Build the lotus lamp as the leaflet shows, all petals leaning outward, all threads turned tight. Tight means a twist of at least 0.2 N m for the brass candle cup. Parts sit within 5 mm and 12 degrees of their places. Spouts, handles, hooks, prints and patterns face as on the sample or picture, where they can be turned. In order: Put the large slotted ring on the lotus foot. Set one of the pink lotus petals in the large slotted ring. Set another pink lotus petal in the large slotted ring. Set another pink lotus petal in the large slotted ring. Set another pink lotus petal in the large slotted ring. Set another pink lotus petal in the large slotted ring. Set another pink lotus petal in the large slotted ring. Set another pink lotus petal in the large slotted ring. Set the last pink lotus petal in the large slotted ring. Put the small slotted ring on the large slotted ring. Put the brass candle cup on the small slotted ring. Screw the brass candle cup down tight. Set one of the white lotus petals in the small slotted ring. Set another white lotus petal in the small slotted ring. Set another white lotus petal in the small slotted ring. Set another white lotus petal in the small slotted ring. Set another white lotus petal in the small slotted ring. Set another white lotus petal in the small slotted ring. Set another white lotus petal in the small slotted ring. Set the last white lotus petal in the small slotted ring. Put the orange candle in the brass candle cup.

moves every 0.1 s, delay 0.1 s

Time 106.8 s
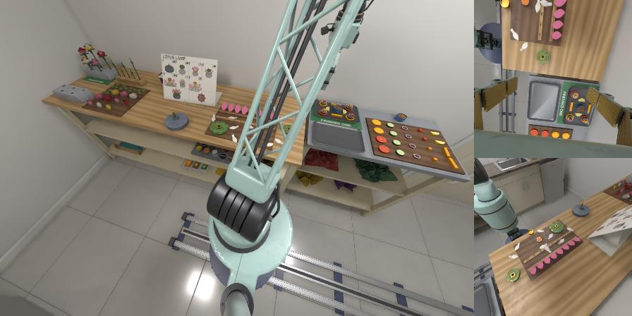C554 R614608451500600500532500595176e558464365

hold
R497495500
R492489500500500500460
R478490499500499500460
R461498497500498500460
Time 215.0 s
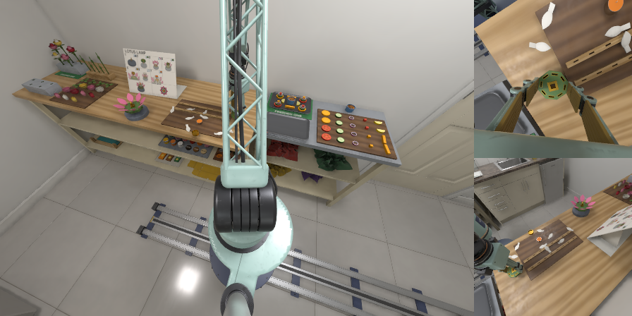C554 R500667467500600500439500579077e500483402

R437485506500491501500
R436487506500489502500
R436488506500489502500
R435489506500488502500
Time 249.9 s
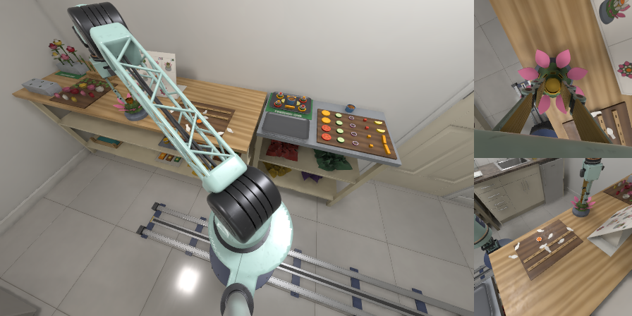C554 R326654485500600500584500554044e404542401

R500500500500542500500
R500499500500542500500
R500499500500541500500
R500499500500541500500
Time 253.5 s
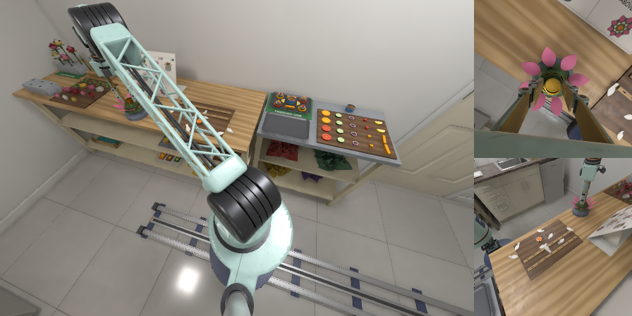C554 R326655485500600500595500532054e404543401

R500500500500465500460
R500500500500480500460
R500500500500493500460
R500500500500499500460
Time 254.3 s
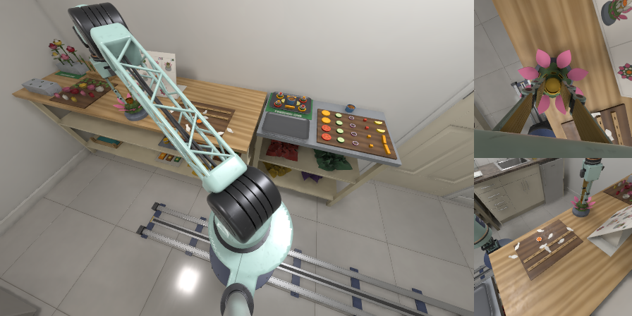C554 R326655485500600500574500568043e404543401

hold
hold
R500501500500507500500
R500501500500515500500
R500501500500519500500
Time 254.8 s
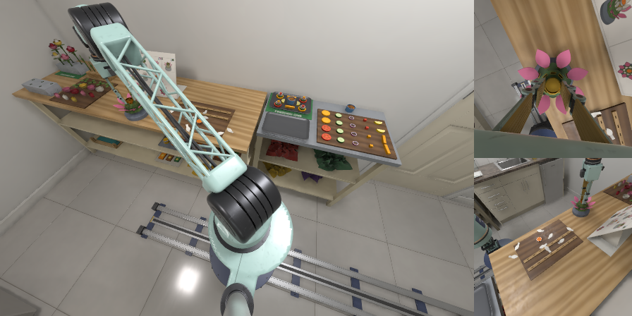C554 R326655485500600500578500562043e404543401

R500501500500520500500
R500501500500519500500
R500501500500519500500
R500501500500519500500
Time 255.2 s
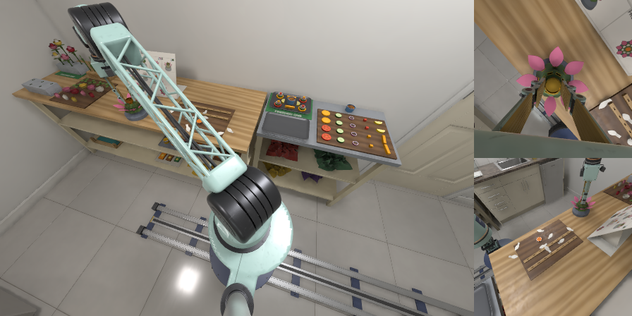C554 R326655485500600500593500537043e404543401

R500501500500519500500
R500501500500519500500
R500501500500519500500
R500501500500519500500
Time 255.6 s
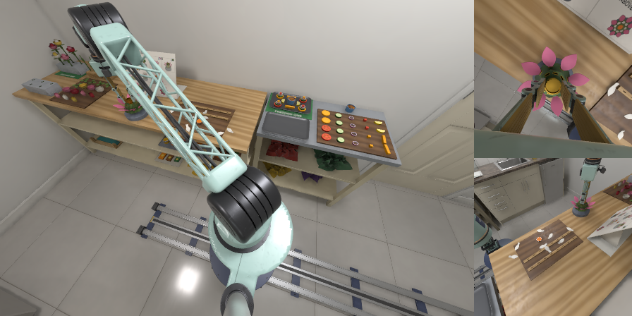C554 R326655485500600500599500510043e404543401

R500501500500519500500
R500501500500519500500
R500501500500519500500
R500501500500519500500
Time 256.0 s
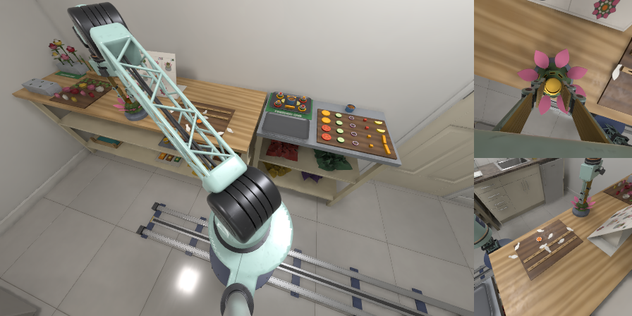C554 R326655485500600500598500482043e404543401

R500501500500519500500
R500501500500519500500
R500501500500518500500
R500501500500514500500
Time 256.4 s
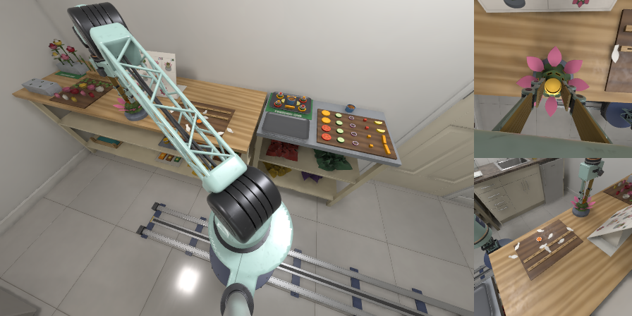C554 R326655485500600500589500455043e404543401

R500501500500509500500
R500501500500507500500
R500501500500506500500
R500501500500506500500
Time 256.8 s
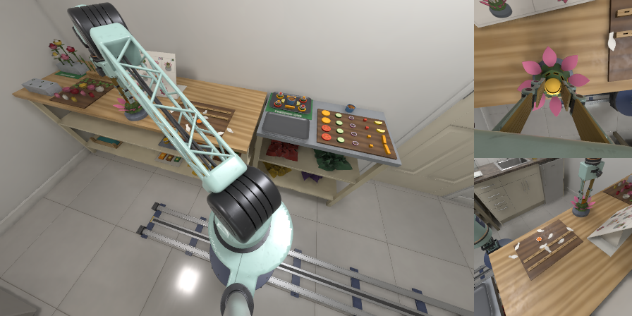C554 R326655485500600500582500443043e404543401

R500501500500507500500
R500501500500511500500
R500501500500516500500
R500501500500518500500
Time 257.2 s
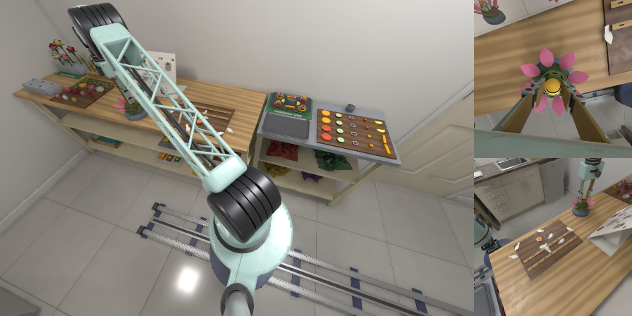C554 R326655485500600500571500429043e404543401

R500501500500518500500
R500501500500514500500
R500501500500509500500
R500501500500506500500
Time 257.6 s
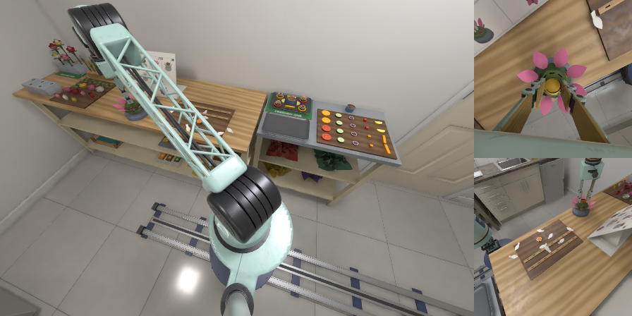C554 R326655485500600500555500417043e404543401

R500501500500506500500
R500501500500506500500
R500501500500507500500
R500501500500511500500
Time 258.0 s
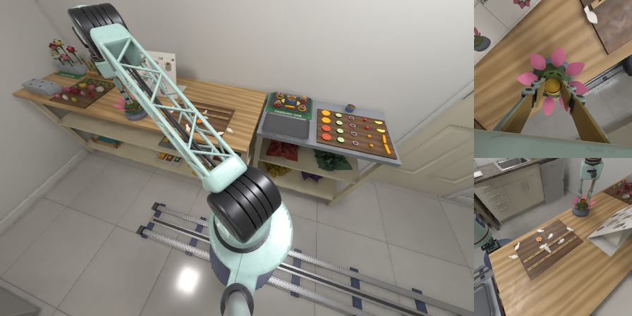C554 R326655485500600500547500412043e404543401

R500501500500516500500
R500501500500519500500
R500501500500520500500
R500501500500520500500
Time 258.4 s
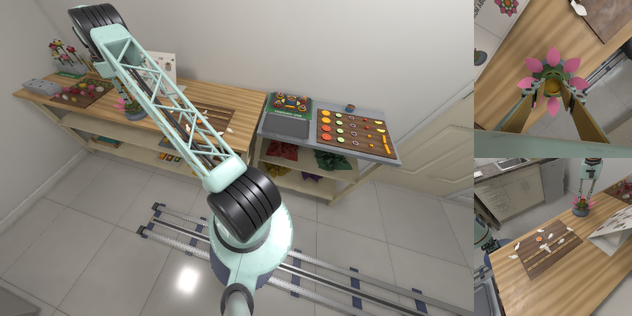C554 R326655485500600500525500403043e404543401

R500501500500518500500
R500501500500514500500
R500501500500510500500
R500500500500496500500
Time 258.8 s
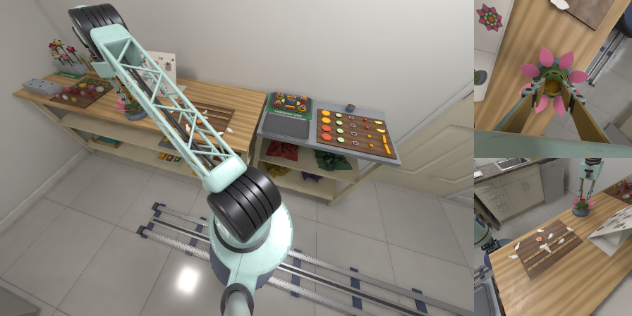C554 R326655485500600500504500400043e404543401

hold
hold
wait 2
R500500500500502500500
R500500500500506500500
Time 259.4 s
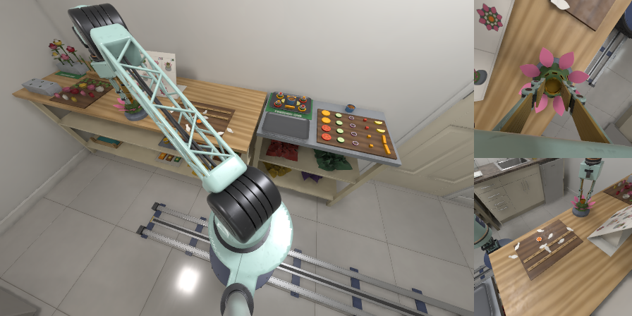C554 R326655485500600500507500400043e404543401

hold
hold
hold
R500500500500502500511
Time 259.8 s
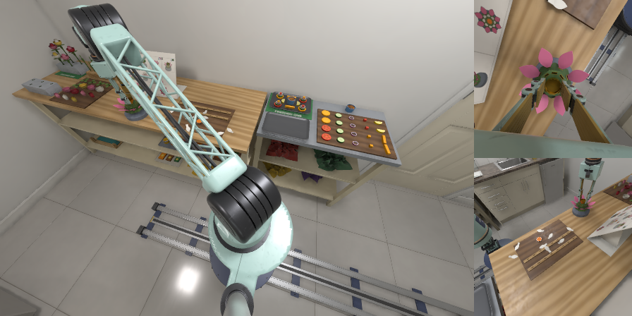C554 R326655485500600500504500400043e404543401

hold
hold
hold
hold
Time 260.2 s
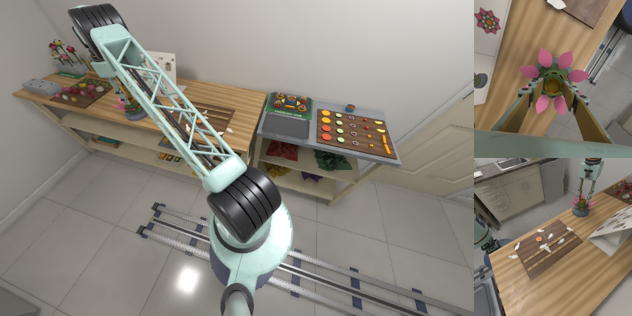C554 R326655485500600500502500400055e404543401

hold
R500496500
R500488500
R504478500
R511471501
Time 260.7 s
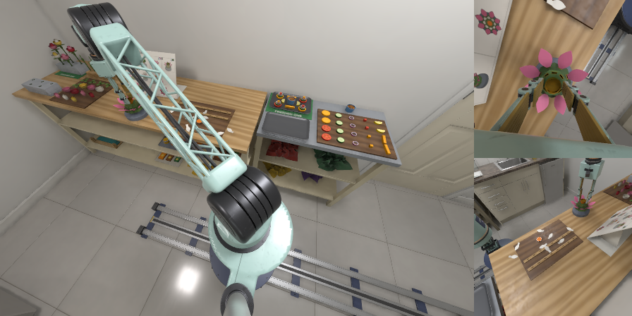C554 R326651485500600500502500400055e405541400

R526475502500501500466
R545485504
R558497505499502500500
R563503506499502500500
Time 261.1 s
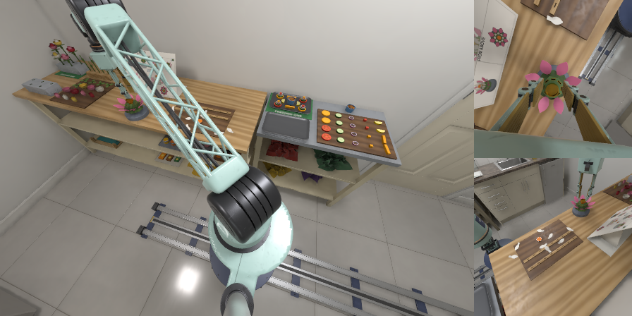C554 R340643487500600501501501400051e416523399

R562506505499503499500
R562509504499503499500
R562510505499503499500
R563511506499503498500
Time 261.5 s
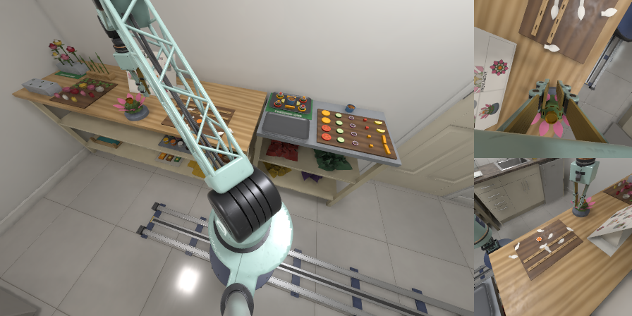C554 R370647488498600501496501400021e431510401

R561511506499502498500
R560513505499502498500
R562514505499503498500
R561515505499503499500
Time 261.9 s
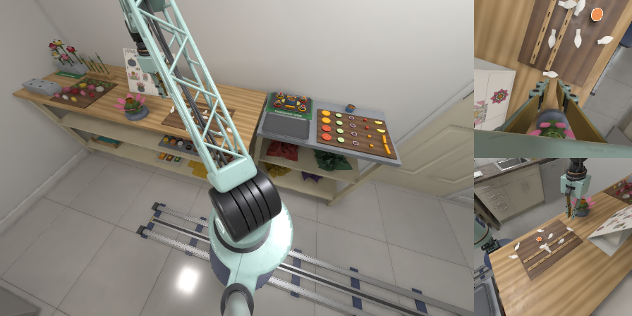C554 R392652490499600500493500400021e444503404

R560516505499503499500
R560518505
R554522505500502498500
R544525504
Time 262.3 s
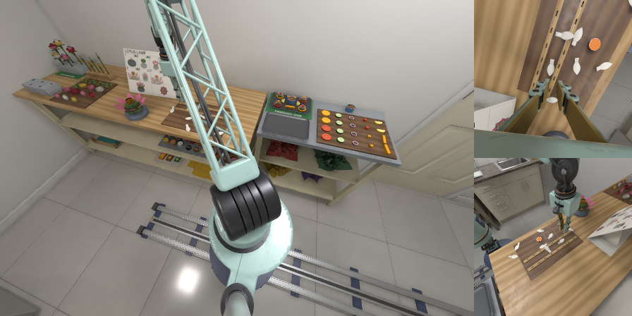C554 R418659492498600499490499401021e457501408

R530525502
R516522501
R506514500
hold
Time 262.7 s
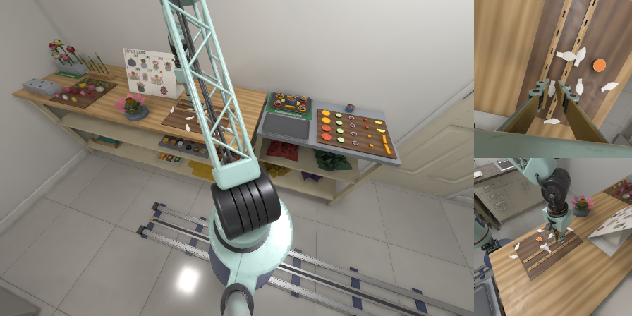C554 R429669493499600499489499401021e460505412

hold
R499500500
hold
hold
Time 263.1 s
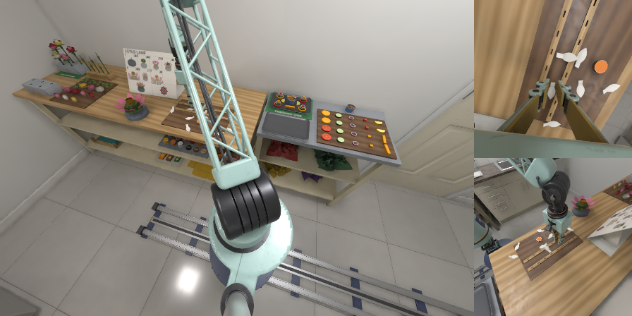C554 R429669493500600499489499401021e460505412

hold
hold
R500506500
R499511499
R499515499
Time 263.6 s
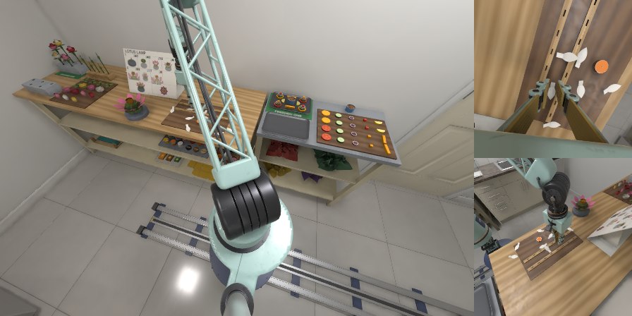C554 R429672493500600499489499401021e459506413

R499514499
R500512500
R500508500
R500504500
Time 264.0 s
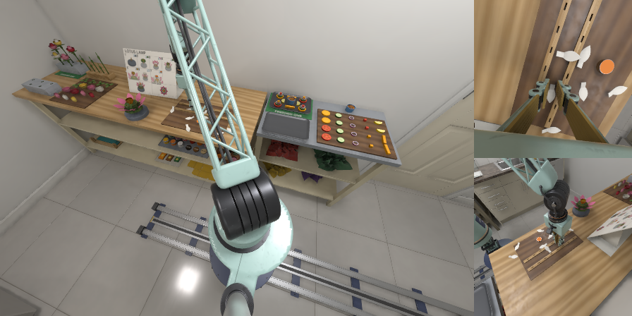C554 R428676492500600499489499401021e459509415

R500502500501500500491
hold
hold
hold
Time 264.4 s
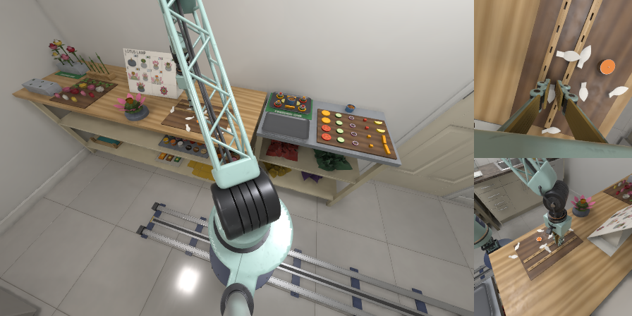C554 R428677492500600500489500401013e459509415

hold
hold
R500499500
R500492500
R499484500500499500500
